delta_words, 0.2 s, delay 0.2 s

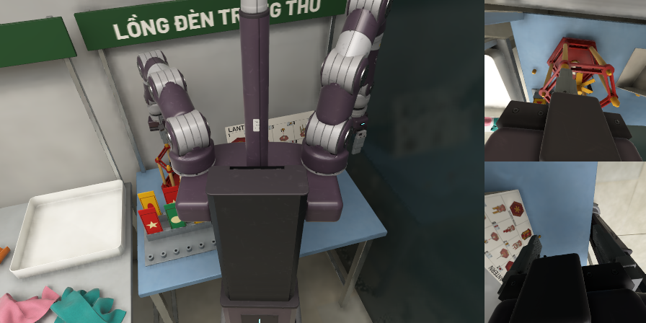R 333 762 886, 0 100 0, 34 0 -94, 94. L -385 932 1135, 0 100 -1, 99 0 14, 0. Base. Camera 1140, -3 69 72, 100 5 0

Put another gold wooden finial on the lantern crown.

R up 1 near 1 L left 26 up 15 near 47 ccw 9 open 40 B500500500
